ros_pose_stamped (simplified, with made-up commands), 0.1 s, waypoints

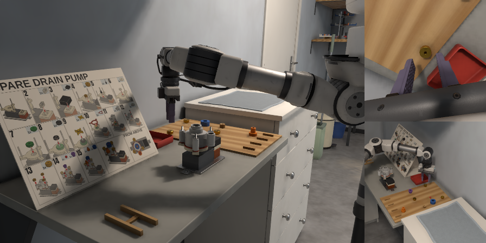R 774 -241 71, 0 0 -100, -49 87 0, 37. Base. Camera 419 858 363, 26 -93 -26, -96 -27 1
pose: {position: {x: 0.7738, y: -0.2415, z: 0.0711}, orientation: {x: -0.254, y: 0.967, z: 0.001, w: 0.000}}
gripper: {position: 0.0369}
base: {forward: 0.0000, left: 0.0000, turn_left: 0.000}

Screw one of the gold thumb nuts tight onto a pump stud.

pose: {position: {x: 0.7762, y: -0.2428, z: 0.0531}, orientation: {x: -0.254, y: 0.967, z: -0.002, w: 0.003}}
base: {forward: -0.0004, left: -0.0001, turn_left: 0.000}
